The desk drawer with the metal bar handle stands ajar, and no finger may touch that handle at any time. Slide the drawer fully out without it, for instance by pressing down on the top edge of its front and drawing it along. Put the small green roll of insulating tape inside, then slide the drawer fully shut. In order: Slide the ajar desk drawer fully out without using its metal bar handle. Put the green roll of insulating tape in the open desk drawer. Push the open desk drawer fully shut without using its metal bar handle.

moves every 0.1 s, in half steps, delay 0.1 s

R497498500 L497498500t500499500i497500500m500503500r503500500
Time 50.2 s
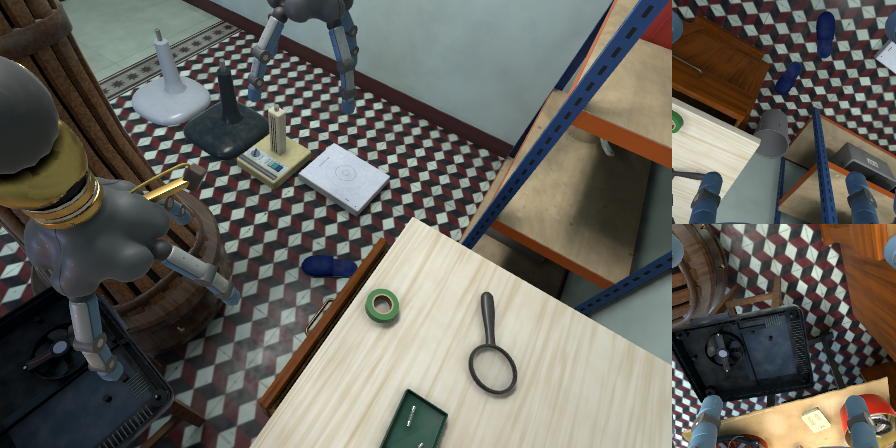C555 R453613304507600503485504401195t500390679i609500679m500609679r391500679e353557343 L500594399499600493435505576195t500610679i610500679m500390679r390500679e454536497

Lt500495501i492500502m500508502r508500502
Lt500481506i484500505m500516505r516500505
Lt500481505i484500504m500516504r516500504
Lt500485504i483500504m500517504r517500504
Lt500492501i483500503m500515502r517500503
Lt500493500i483500502m500512501r517500502
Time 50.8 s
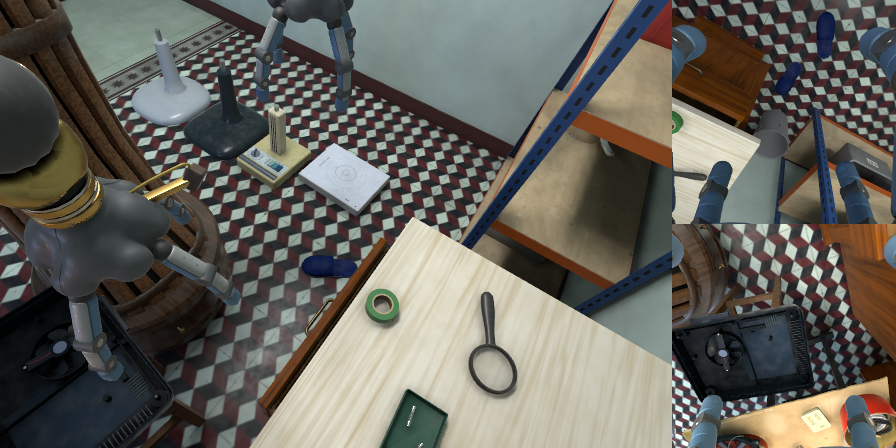C555 R453613304506600503485504401195t500390679i609500679m500609679r391500679e353557343 L500594399499600493435505576161t500590684i591500684m500409684r409500684e454536497

Lt500494500i483500501m500509500r517500501
Lt500493499i483500500m500507499r517500500
Lt500492499i483500499m500506499r517500499
Lt500491499i484500499m500506499r516500499
Lt500490498i484500498m500506499r516500498
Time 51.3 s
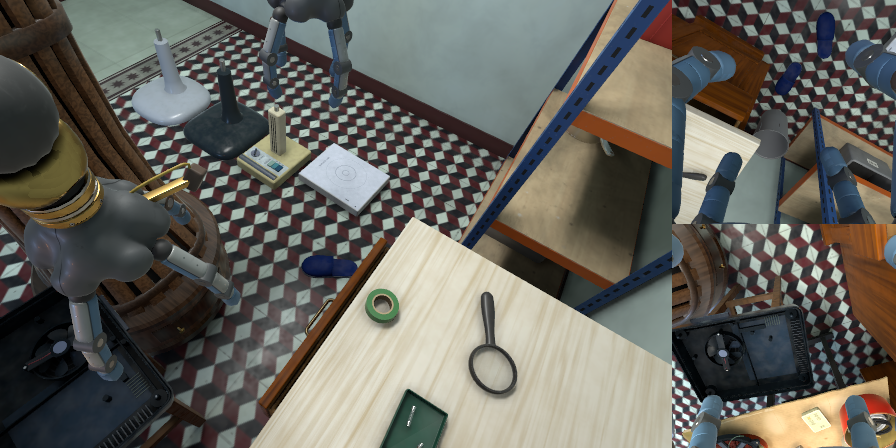C555 R453613304507600503485504401195t500390679i609500679m500609679r391500679e353557343 L500594399499600493435505576131t500576684i562500685m500426684r438500685e454536497

Lt500490497i484500497m500506498r516500497
Lt500490497i484500497m500505499r516500497
Lt500492497i486500496m500505498r516500496
Lm500505498r515500495
L494496499m500505498r515500495
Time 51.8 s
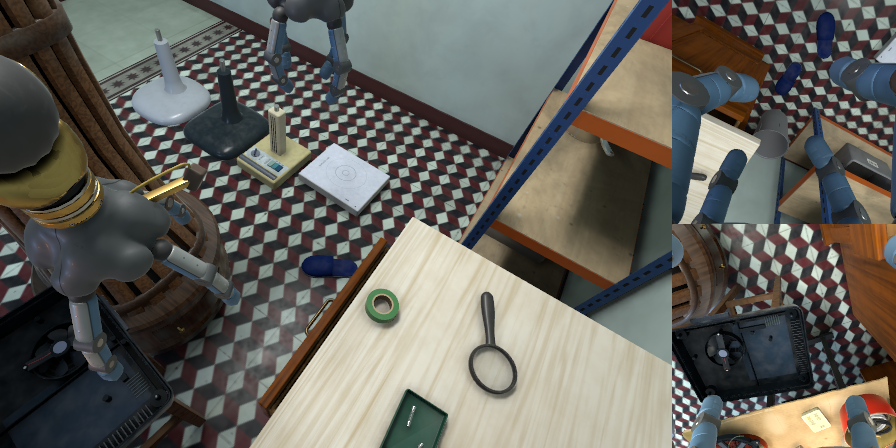C555 R453613304507600503485504401195t500390679i609500679m500609679r391500679e353557343 L500594399499600493435505576107t500561680i538500681m500434681r463500681e454536497

Li498500499m500505498r515500494
Lr514500493
Lr514500493
Lr513500492
L498500497500496500500r513500492
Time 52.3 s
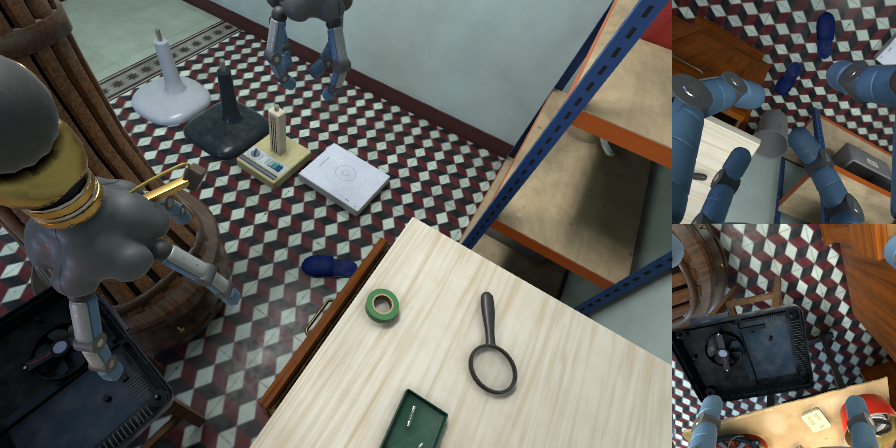C555 R453613304507600503485504401195t500390679i609500679m500609679r391500679e353557343 L500594399499600493435505576100t500560679i535500679m500440679r483500672e454536497

L504506482494484499500r512500491
L512514469490470500500r512500491
L514516465490464500500r511500490
L513516463490466500500r511500490
L515516462489466498500r510500489
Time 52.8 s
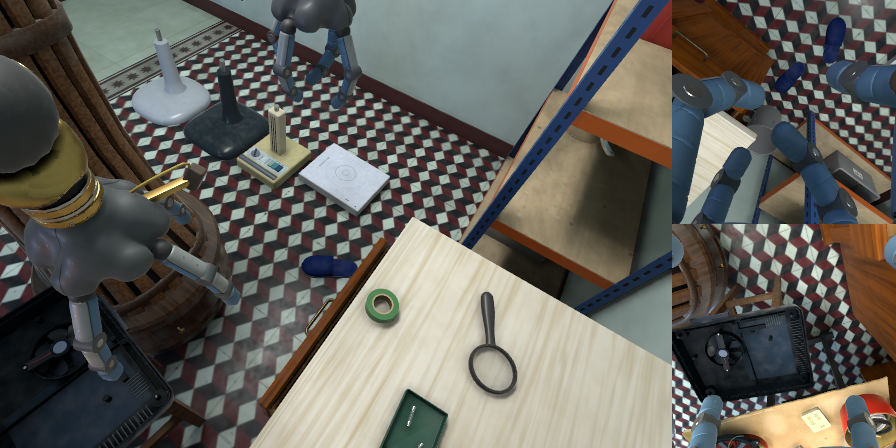C555 R453613304507600503485504401195t500390679i609500679m500609679r391500679e353557343 L503596394500599487421508561100t500559679i535500679m500440679r502500658e449540491

L515516462489464498500r510500489
L514516465489464498500r509500489
L513516463489464498500r508500488
R497500500 L513516463489466498500r508500488
L513514463489466498500r507500488
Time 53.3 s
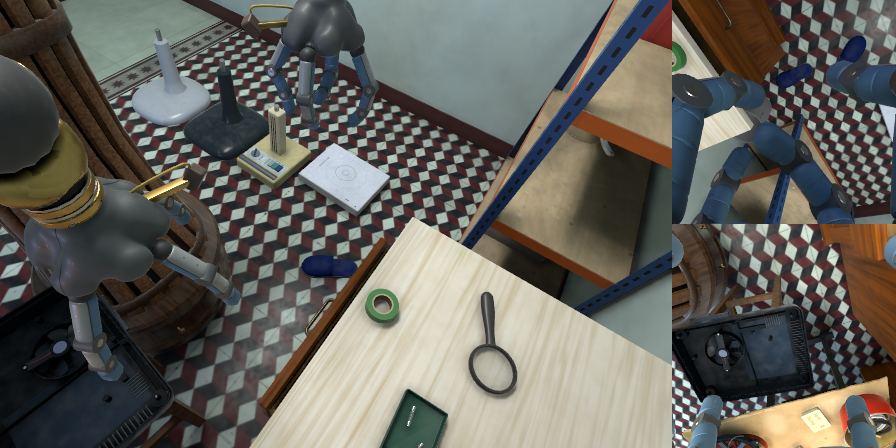C555 R453613304507600503485504401195t500390679i609500679m500609679r391500679e353557343 L508602382506597478404513527100t500559679i535500679m500440679r518500639e439549478

L513516463489464498500r507500488
L513516463489464498500r505500488
L513516463489466498500r503500490
L513516463489466498500r501500493
L515514462489464498500r500500494
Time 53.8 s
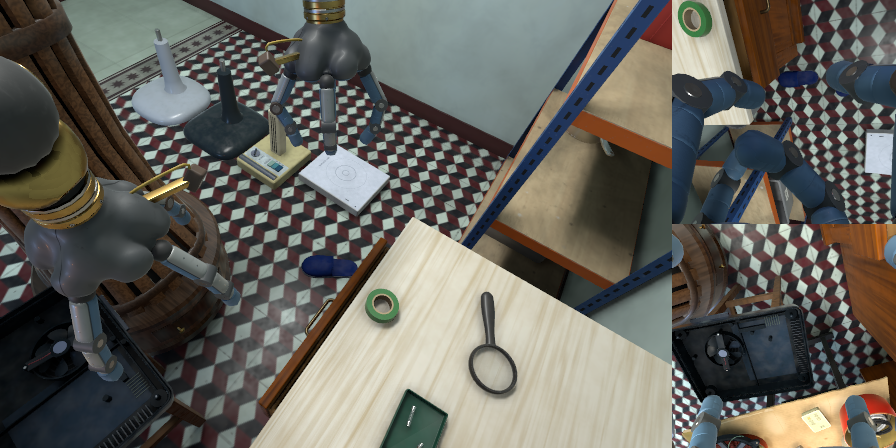C555 R453613304507600503485504401195t500390679i609500679m500609679r391500679e353557343 L513607372515595471401513492100t500559679i535500679m500440679r526500621e430554466

L515514462489464498500r500500494e477510455
L513516463489464498500r500500495e482508461
L513516463489466498500
L513516463489466498500r500500498
L515516462489464498500
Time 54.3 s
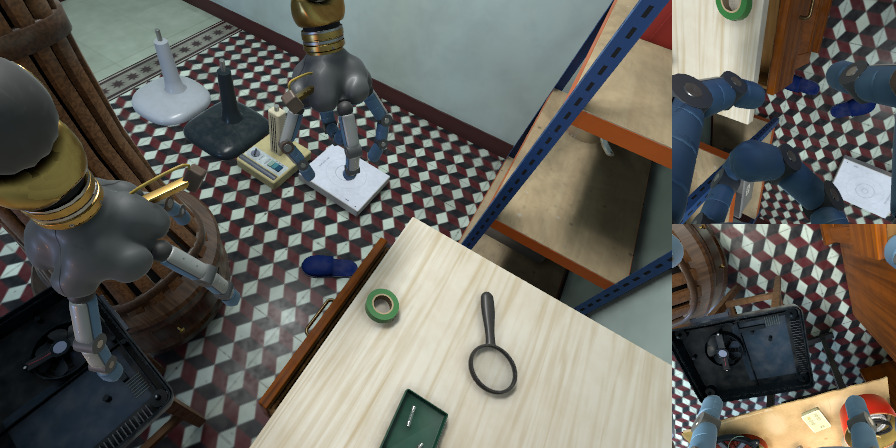C555 R453613304507600503485504401195t500390679i609500679m500609679r391500679e353557343 L518611362524592469408511461100t500559679i535500679m500440679r526500615e425556456

L515516462489464498500
L515514462489466498500
L515514462489466498500
L516514464489464498500
L516514464489464498500
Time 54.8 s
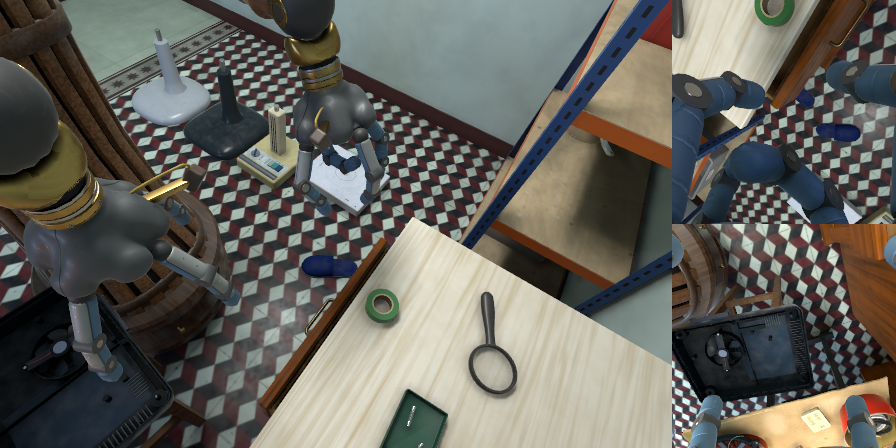C555 R453613304507600503485504401195t500390679i609500679m500609679r391500679e353557343 L523616352534589470427505432100t500559679i535500679m500440679r526500614e429556452

L513512466489470498500
L508504480493482497500
hold
L498496501
hold
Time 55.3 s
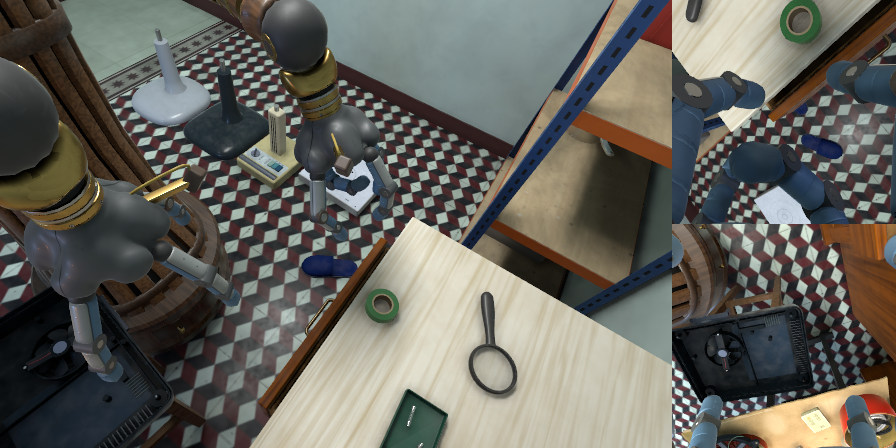C555 R453613304507600503485504401195t500390679i609500679m500609679r391500679e353557343 L526619345541587472444500417100t500559679i535500679m500440679r526500614e434555449

Li493500501
hold
Li485500494
Li485500494
Li486500493
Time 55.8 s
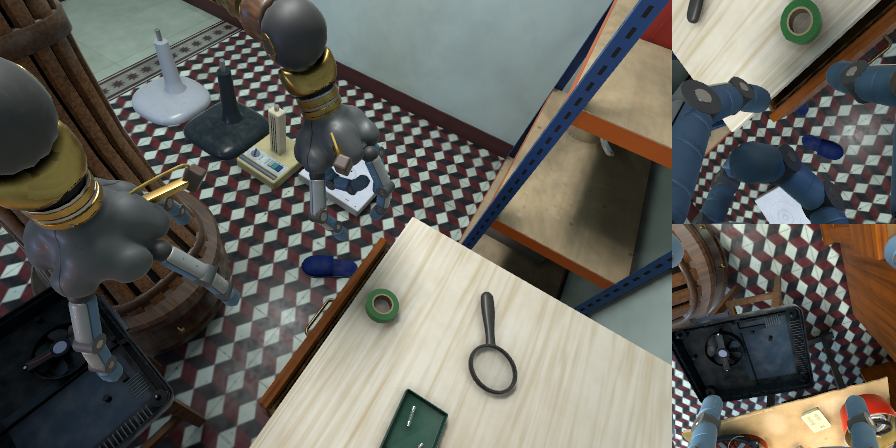C555 R453613304507600503485504401195t500390679i609500679m500609679r391500679e353557343 L526619345541587472444500417100t500559679i527500679m500440679r526500614e434555449

Li486500492
Li487500492
Li487500491
Li488500491
Li488500490
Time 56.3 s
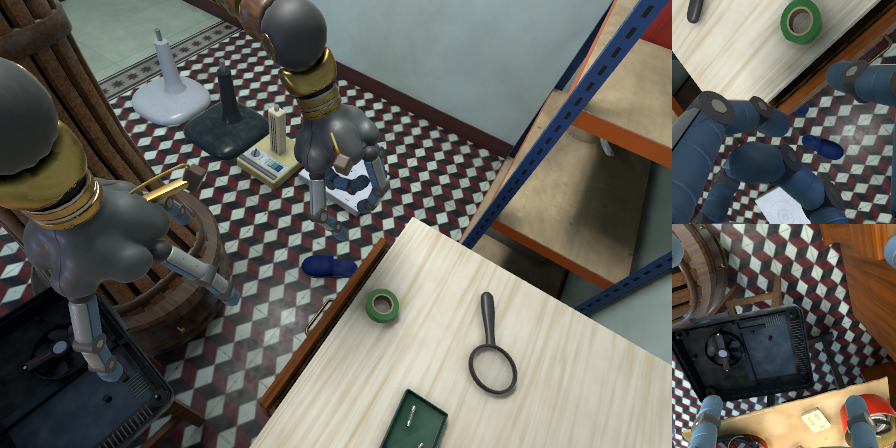C555 R453613304507600503485504401195t500390679i609500679m500609679r391500679e353557343 L526619345541587472444500417100t500559679i503500665m500440679r526500614e434555449

Li489500490
Li489500489
Li490500489
Li490500489
Li491500488
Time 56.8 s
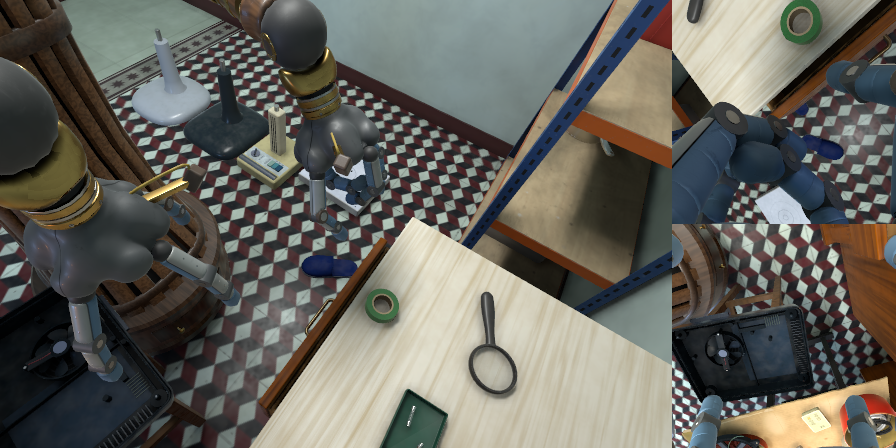C555 R453613304507600503485504401195t500390679i609500679m500609679r391500679e353557343 L526619345541587472444500417100t500559679i486500649m500440679r526500613e434555449

Li491500488
Li492500488
Li492500488r500500501
Li492500488
Li492500488
Li492500488
R498502501 L498502501i492500488e512500506
R498514501e503516498 L498514501i492500488e512512506
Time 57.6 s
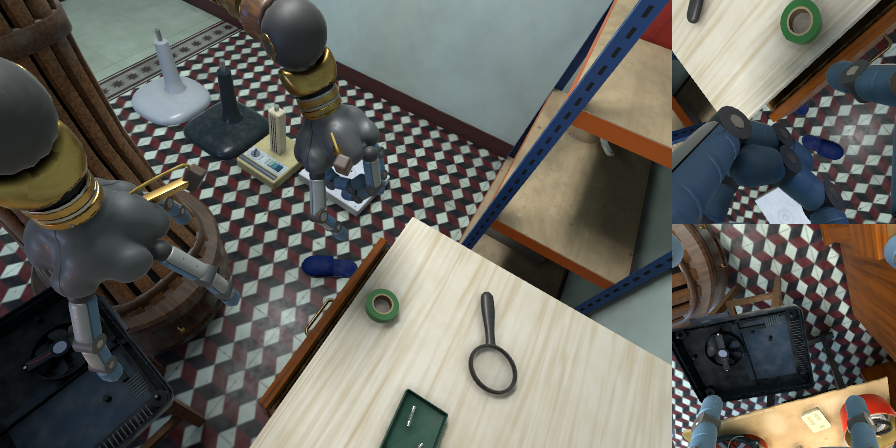C555 R453613304507600503485504401195t500390679i609500679m500609679r391500679e353557343 L526619345541587472444500417100t500559679i483500643m500440679r526500611e434555449

R498530501e503532498 L500530503i492500488e508530501
R497544500e503540498 L498544501e506540501
R497552500e502542499 L498552501i492500487e506540501
R498548501e502540499 L498548501e506540501
R498542501e503540498 L497540500e504540499
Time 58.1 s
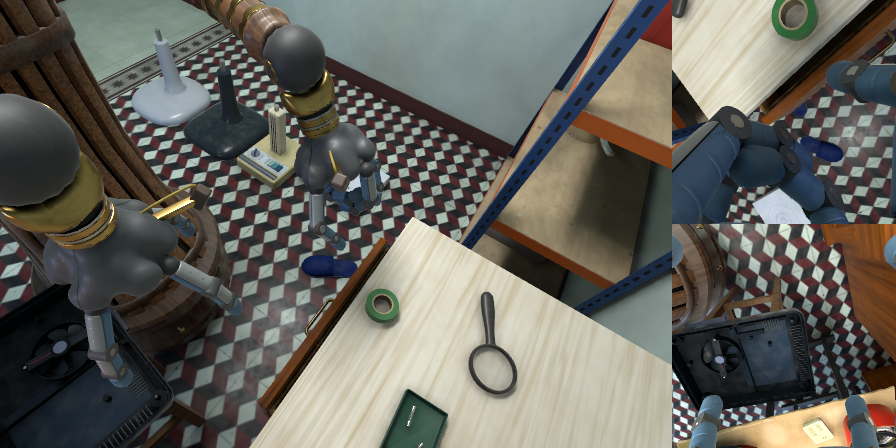C555 R453623304507600503485504401195t500390679i609500679m500609679r391500679e353565343 L526629346541587472444500417100t500559679i483500642m500440679r526500611e435563449

R497538500e503540498 L497536500e506540501
R497536500e504540499 L498536501e507540503
R498538501e504540499 L498538501e506540501
R498536501e503540498 L498534501e506538501
R498524501e505538496 L498524501e507536503
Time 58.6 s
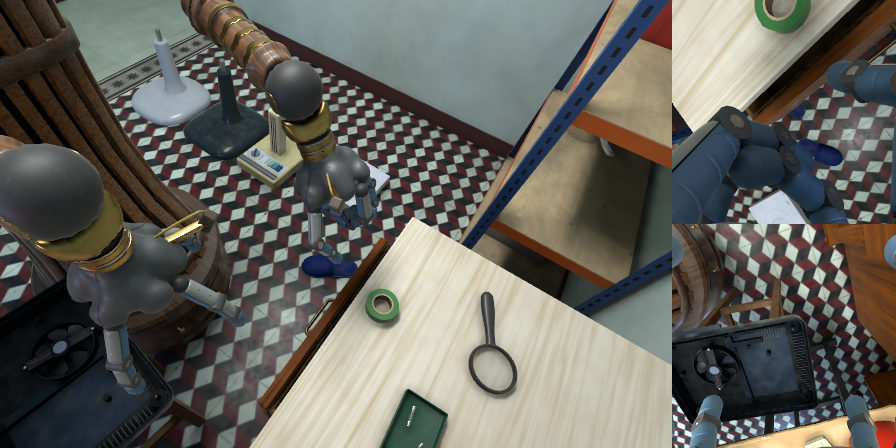C555 R453635304507600503485504401195t500390679i609500679m500609679r391500679e353577343 L526641346541587472444500417100t500559679i483500641m500440679r526500610e435574449

R498508501 Le507518503
hold
hold
hold
hold
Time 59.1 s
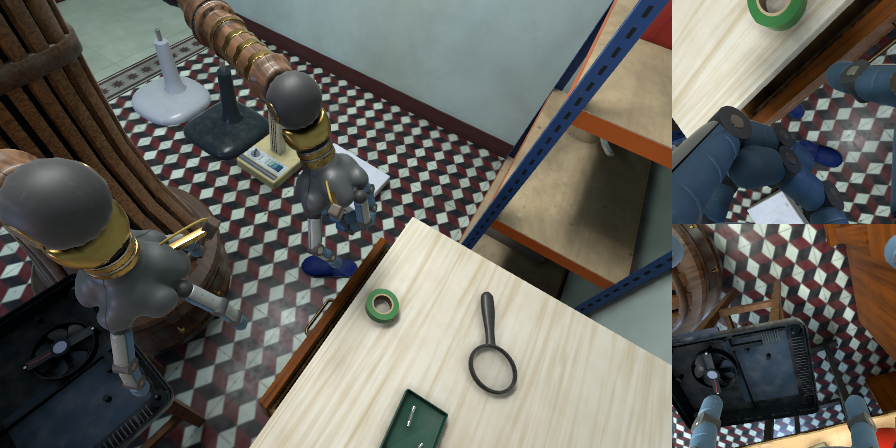C555 R453638304507600503485504401195t500390679i609500679m500609679r391500679e353582343 L526644346542587472444500417100t500559679i483500641m500440679r526500610e435579449

L508522494
L519544486
L526554481
L524556482
L521548485e547482486
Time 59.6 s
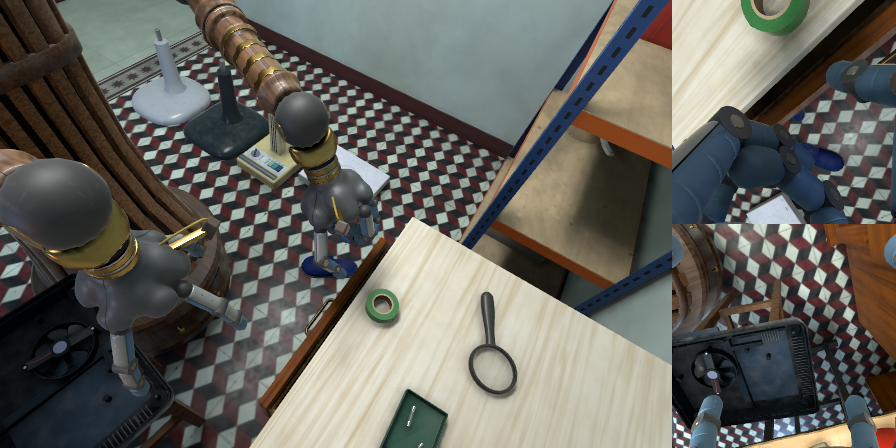C555 R453638304507600503485504401195t500390679i609500679m500609679r391500679e353582343 L531654342541587473444501417100t500559679i483500641m500440679r526500610e445576446

L516538488e541484485
L513530491e531486485
L511524492e525486484
L510524493e524486482
L510524493
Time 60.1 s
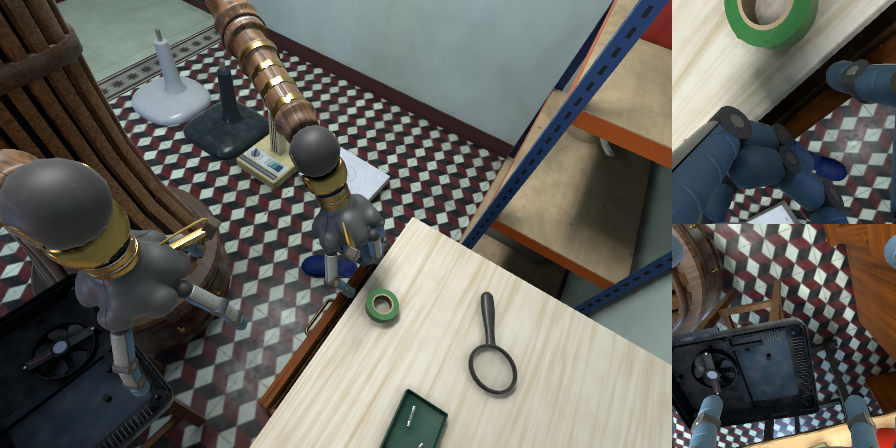C555 R453638304507600503485504401195t500390679i609500679m500609679r391500679e353582343 L535663339542587472444501417100t500559679i483500641m500440679r526500610e451573443

L510524490
L507524493
L494514505t500499499m499500500
L477512516498500501500t500498499i493500488
L460510529t500497498m497500500
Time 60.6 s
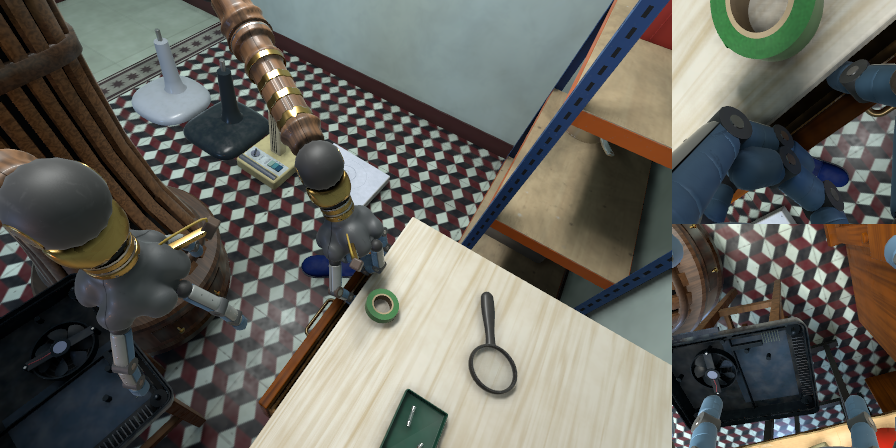C555 R453638304507600503485504401195t500390679i609500679m500609679r391500679e353582343 L537669338542586472444500417099t500560679i483500640m502440679r526500610e454571440

L441508541t500495498m494500500e439530535
L431508545t500494498m491499500e421532535
L428508547t500494499m489499500e406532526
L431508545t500494500
L442508539t500495502m489499500
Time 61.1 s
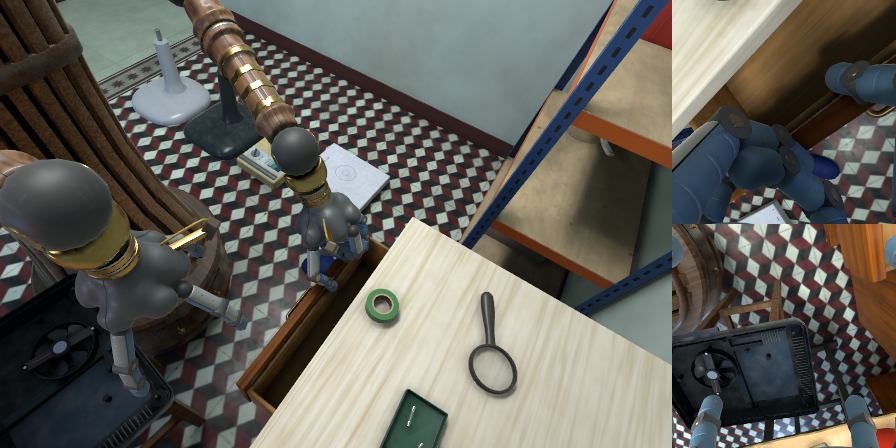C555 R453638304507600503485504401195t500390679i609500679m500609679r391500679e353582343 L525669346542586471444499417098t500558677i483500640m502440679r526500610e436579447

L449508535
L452508532
L452506532
L443506537e385496447
L437508543e397492466
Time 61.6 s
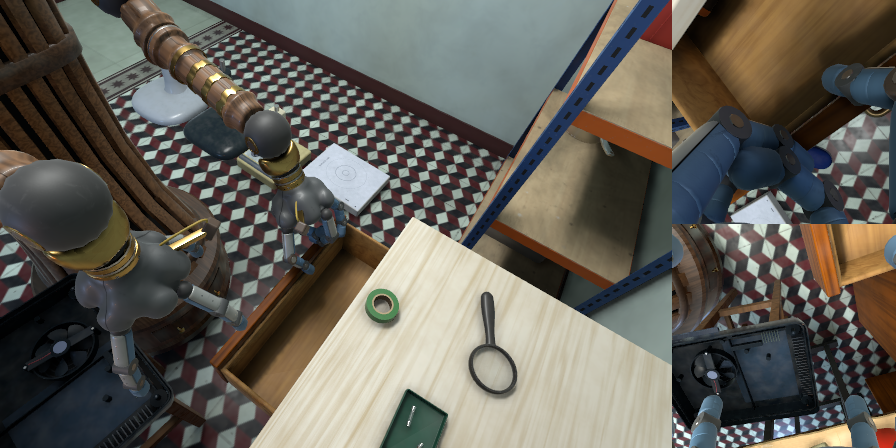C555 R453638304507600503485504401195t500390679i609500679m500609679r391500679e353582343 L513669354541586471443499418096t500555679i483500640m500440679r526500610e405583439

L429508549e400486474
L423508554
L424508552
L437510546
L456510534e459490505
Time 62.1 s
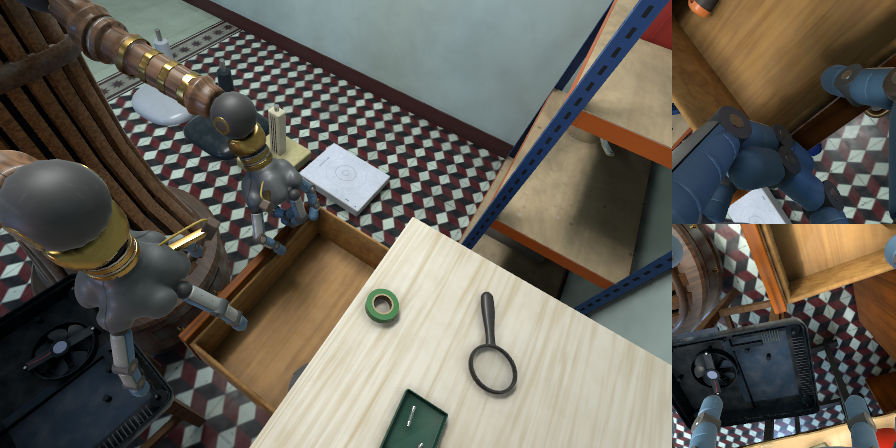C555 R453638304507600503485504401195t500390679i609500679m500609679r391500679e353582343 L496669365542586471443499418096t500554679i483500640m500439679r526500610e378579432

L475508520
hold
hold
hold
hold
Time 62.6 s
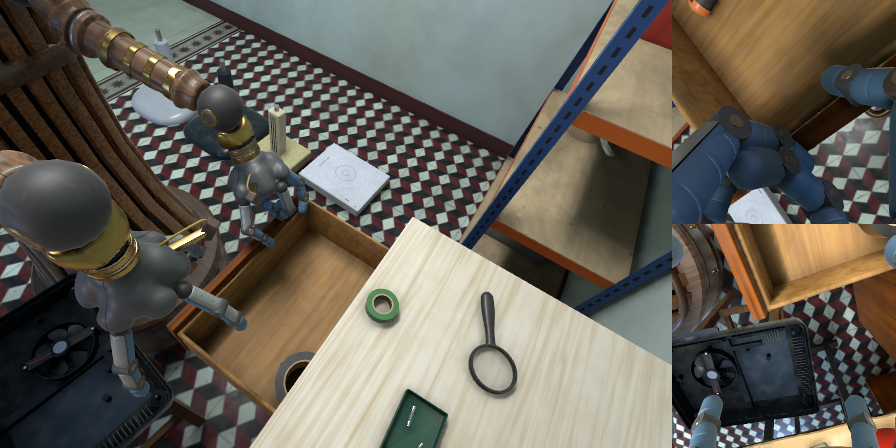C555 R453638304507600503485504401195t500390679i609500679m500609679r391500679e353582343 L491669369542586471443500418095t500554679i483500640m500439679r526500610e372577433

Le494496485
Le490492473
L492508506e489492471
Le491492470
Le489490468
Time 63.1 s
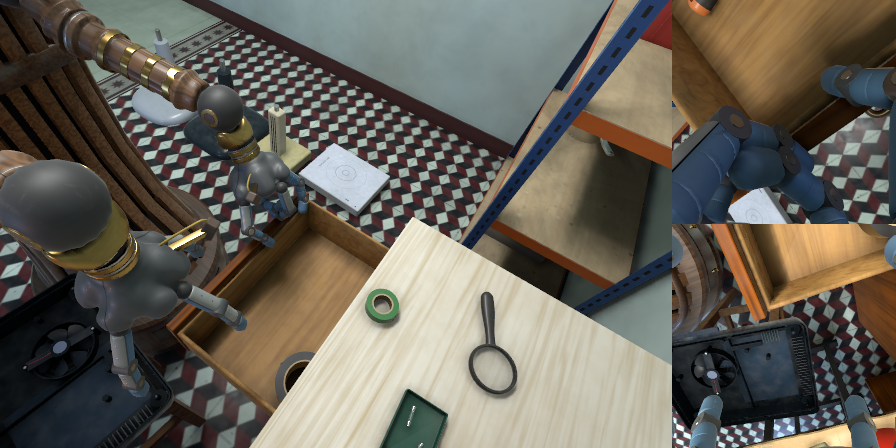C555 R453638304507600503485504401195t500390679i609500679m500609679r391500679e353582343 L491669369542586471443500418095t500554679i483500640m500439679r526500610e370576427

Le491488467
Le491488467
Le491488467
L487508509e490488473
L485508513e489490478
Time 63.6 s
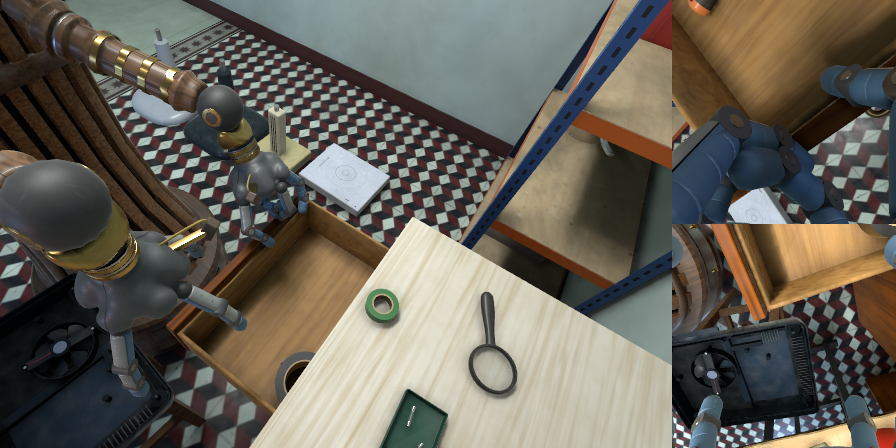C555 R453638304507600503485504401195t500390679i609500679m500609679r391500679e353582343 L491669369542586471443500418095t500554679i483500640m500439679r526500610e368573419

L483508515e488492487
L482508513
L482508513
L500498503500500500500t500507500m499501500
Lt500511498m498502500
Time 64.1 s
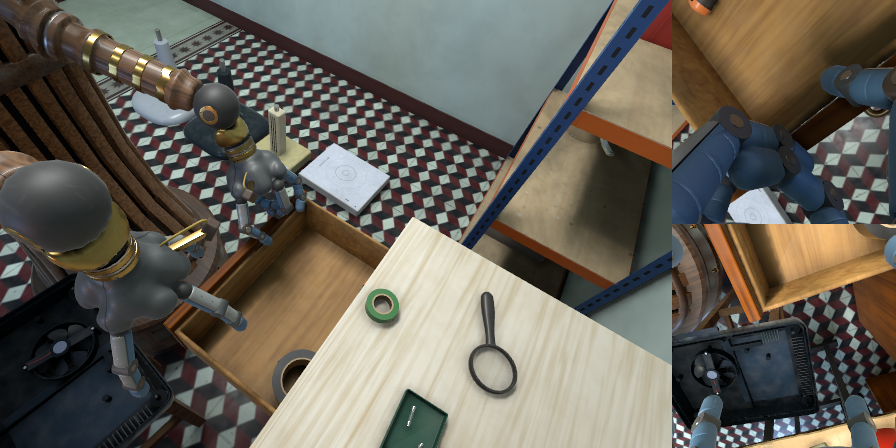C555 R453638304507600503485504401195t500390679i609500679m500609679r391500679e353582343 L490669370542586471444500417095t500554679i483500640m501439679r526500610e366571417

L497500502t500512497m499503500
Lt500509496m498502499
L497500502t500503498
Lt500495501m496500499
hold
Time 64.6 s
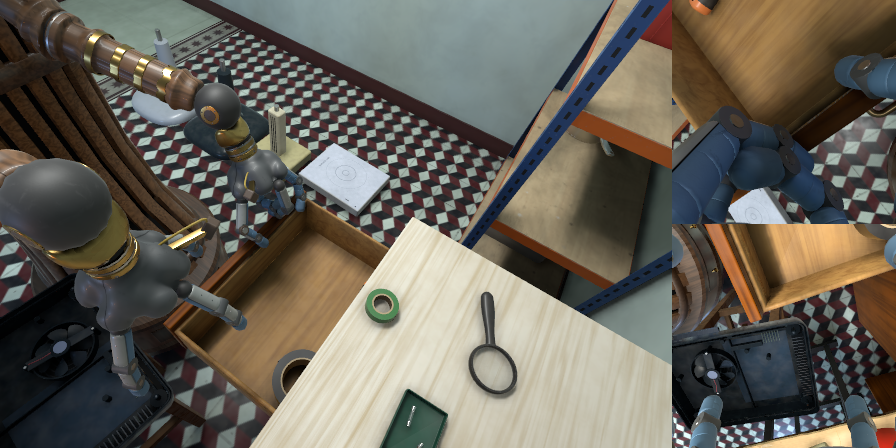C555 R453638304507600503485504401195t500390679i609500679m500609679r391500679e353582343 L490669370542586472444500417105t500566675i483500640m501441678r526500610e367572417

L500494500
L509488496
L513474493m501500501
L513460493t500499500
L513458493
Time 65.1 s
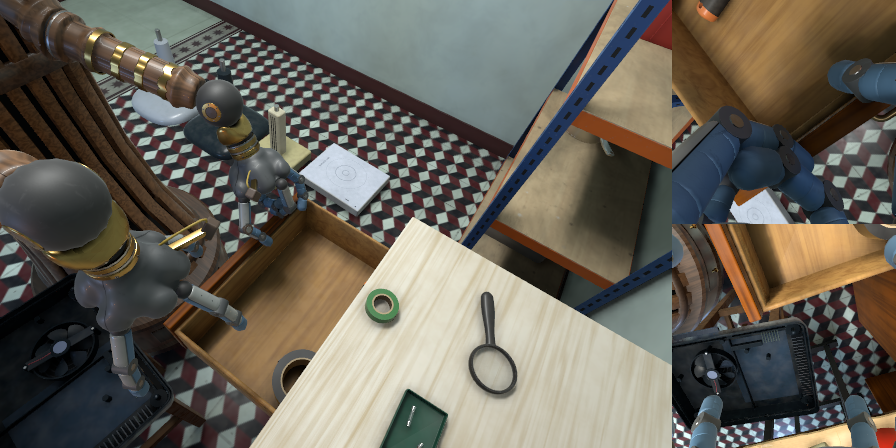C555 R453638304507600503485504401195t500390679i609500679m500609679r391500679e353582343 L492664368542586471443500417100t500560677i483500640m500440679r526500610e367572416

L508474497
hold
hold
hold
Le505506514
Le508512529
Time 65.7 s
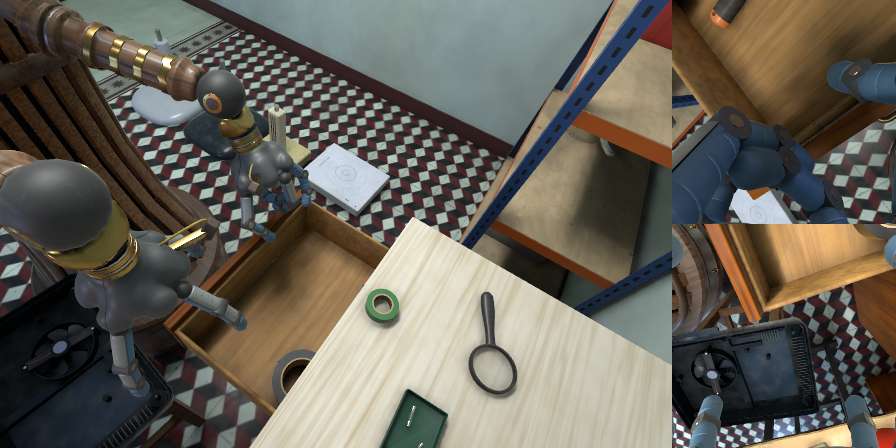C555 R453638304507600503485504401195t500390679i609500679m500609679r391500679e353582343 L493661368542586472444500417100t500560677i483500640m500440679r526500610e367572417

L500498503e511516536
Le511514536
Le514514537
Le516514535
Le516512533
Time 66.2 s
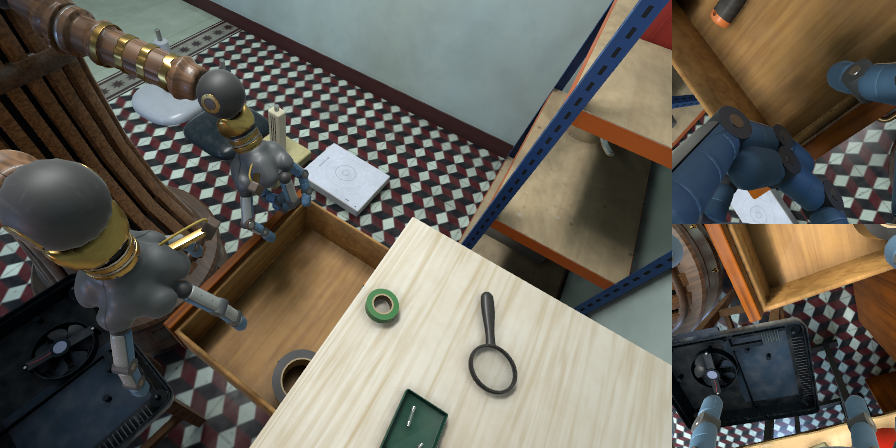C555 R453638304507600503485504401195t500390679i609500679m500609679r391500679e353582343 L493660368542586472444500417100t500560677i483500640m500440679r526500610e370576427

Le515512531
Le516512533
Le518510532
Le517508527
Le517508527
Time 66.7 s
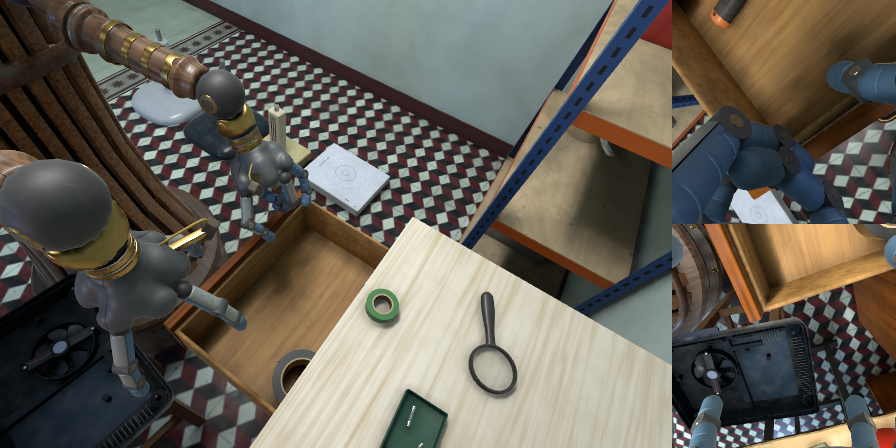C555 R453638304507600503485504401195t500390679i609500679m500609679r391500679e353582342 L493660368542586472444500417100t500560677i483500640m500440679r526500610e373578434

Le517508527
Le518508524
Le518508524
L507492493500502500500e529510523
L521480478501504502500e549512516
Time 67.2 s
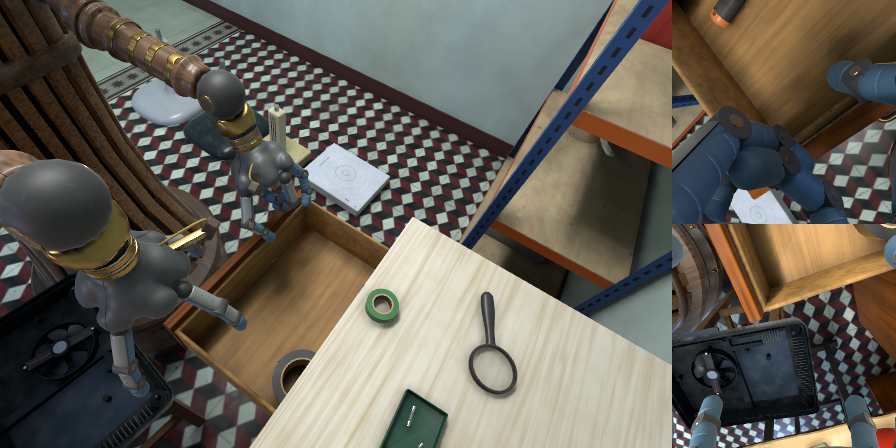C555 R453638304507600503485504401195t500390679i609500679m500609679r391500679e353582342 L493660368542586472443500418100t500560677i483500640m500440679r526500610e378580442

L536470464501506502500
L548460450501506502500
L555454443501508502500
L557452442501510502500
L555450440501510504500
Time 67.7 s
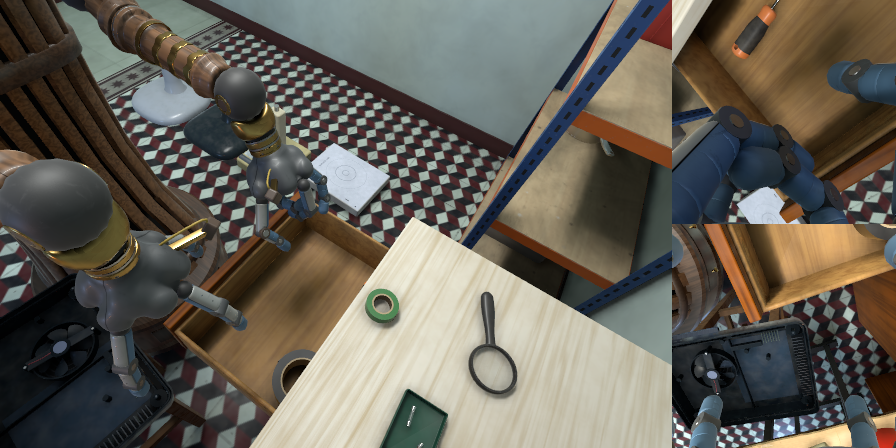C555 R453638304507600503485504401195t500390679i609500679m500609679r391500679e353582342 L506651355539587471439501421100t500560677i483500640m500440679r526500610e401583443

L557448439500508503500
L557452439500508503500
L560456439500510503500
L560460437501508502500
L559466438501506502500
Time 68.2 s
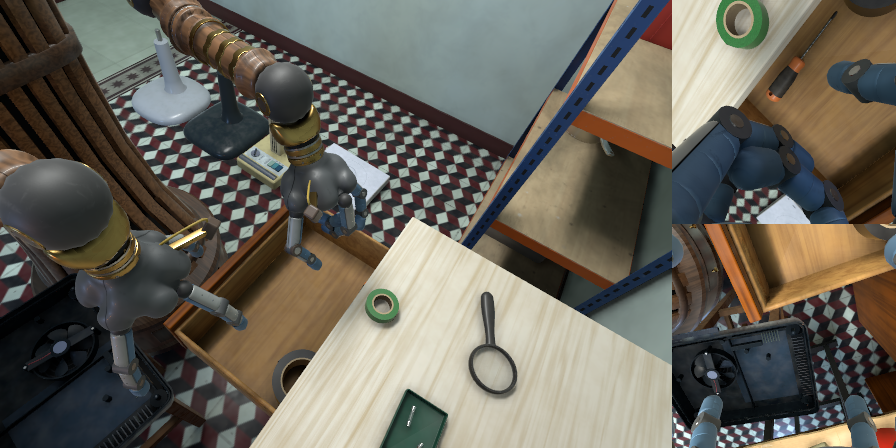C555 R453638304507600503485504401195t500390679i609500679m500609679r391500679e353582343 L522638338535588469433500426100t500560677i483500640m500440679r526500610e434579439

L552476445498506501500
L541486458
L524492472
L509494489
hold
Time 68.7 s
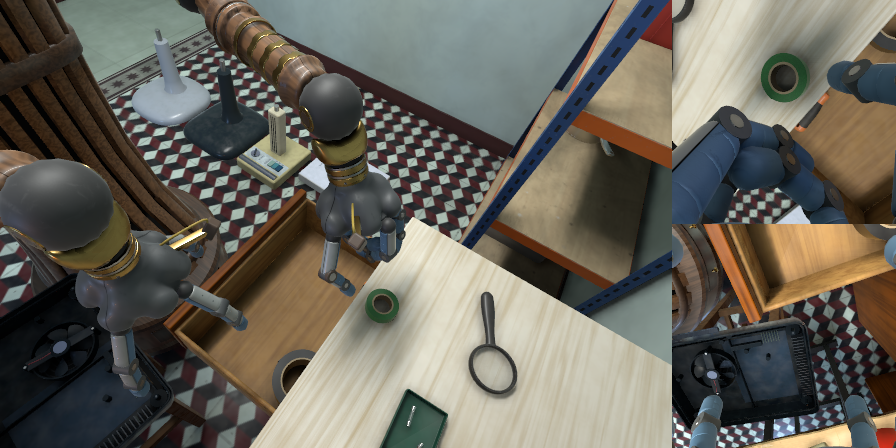C555 R453638304507600503485504401195t500390679i609500679m500609679r391500679e353582343 L533634326533589468431500428100t500560677i483500640m500440679r526500610e449573433

hold
hold
hold
L498500501
L498500501
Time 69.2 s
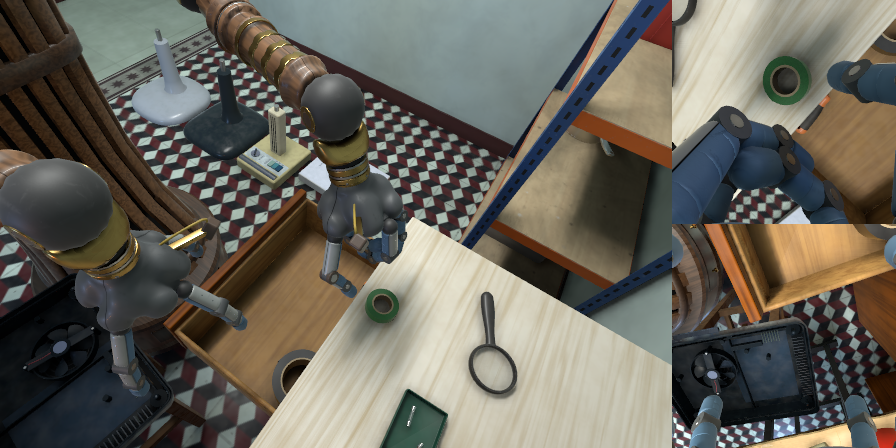C555 R453638304507600503485504401195t500390679i609500679m500609679r391500679e353582343 L533634325533589468430500428100t500560677i483500640m500440679r526500610e449573433

L500500503
Le513494501
hold
hold
L504518492
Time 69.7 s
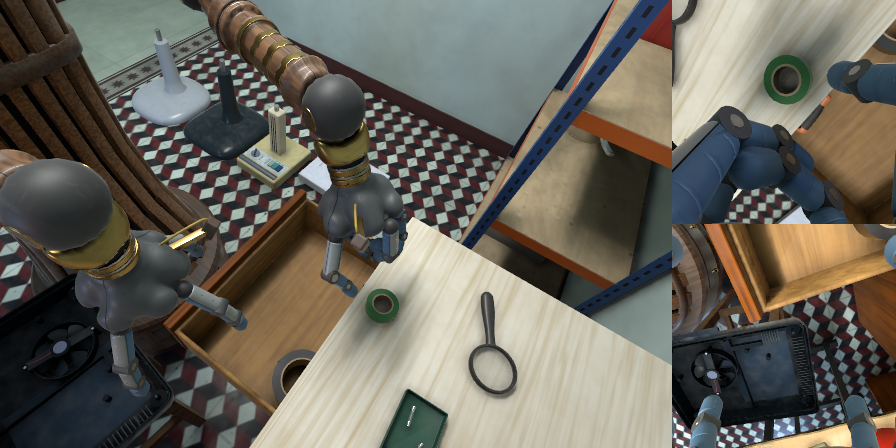C555 R453638304507600503485504401195t500390679i609500679m500609679r391500679e353582343 L534634326533589468431500428100t500560677i483500640m500440679r526500610e450572434

L513536483
L518546480
L519546479500500500500
L514542482
L509532489500500500500
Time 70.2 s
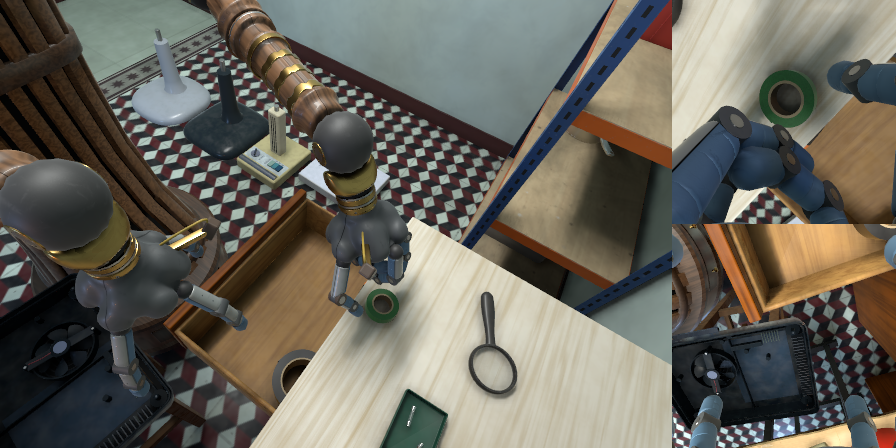C555 R453638304507600503485504401195t500390679i609500679m500609679r391500679e353582343 L538646321533589468430500428100t500560677i483500640m500440679r526500610e455569429

L505528494
L506524495
L505524496
L504520495
L502510499
